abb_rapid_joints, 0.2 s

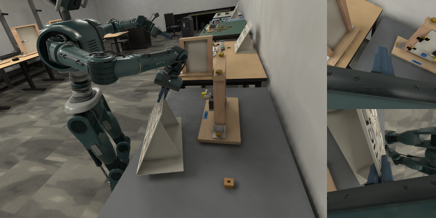R joints 77 49 -86 86 101 -105 135, 416 -281 1006, -47 4 -88, -88 10 47, 3. L joints 91 78 -87 125 50 -54 55, 524 306 1171, 82 -8 -57, -10 -100 1, 0. Torso joints 494. Base. Camera 439 -1054 1378, -2 88 -48, 99 -6 -14
T_ROB_R: MoveAbsJ [77.4,49.5,-85.8,85.9,101.1,-104.9,134.6], vmax, fine, tool0;
T_ROB_R: g_MoveTo 2.8;
T_ROB_L: MoveAbsJ [90.8,77.9,-86.8,124.9,50.4,-54.1,54.7], vmax, fine, tool0;
T_ROB_L: g_MoveTo 0.0;
Set_torso [494.3];
Set_base [0.0,0.0,0.0];

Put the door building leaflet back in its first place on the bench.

T_ROB_R: MoveAbsJ [77.0,42.9,-84.5,81.4,103.0,-104.2,141.1], vmax, fine, tool0;
T_ROB_R: g_MoveTo 0.0;
T_ROB_L: MoveAbsJ [90.7,78.0,-86.8,124.8,50.4,-54.0,54.7], vmax, fine, tool0;
Set_base [0.1,-0.1,0.0];
